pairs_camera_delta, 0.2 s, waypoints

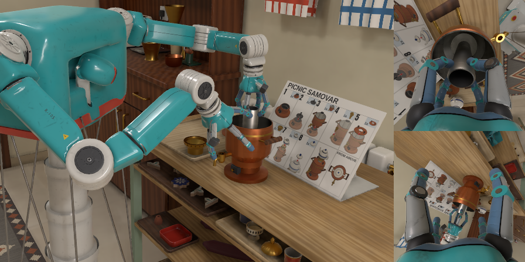R 91 11 1158, 45 53 72, -61 -41 68, 126, tips 0 -73 123, 72 0 123, 0 72 123, -72 0 123. L 180 -61 1419, 4 92 40, -50 36 -78, 41, tips 0 27 122, 22 0 122, 0 -27 122, -34 0 123. Base. Camera 675, 4 -93 -36

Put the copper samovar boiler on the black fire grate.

R: position x=-1 y=+0 z=+0 | L: position x=+0 y=+0 z=+0 rotation rx=+0.1 ry=+0.0 rz=+0.1 grip=-14 thumb thumb_x=+0 thumb_y=-6 thumb_z=-2 index index_x=-4 index_y=+1 index_z=-1 middle middle_x=-2 middle_y=+9 middle_z=-3 ring ring_x=+12 ring_y=+0 ring_z=-4 | base forward=+0 left=+0 turn_left=+0.0
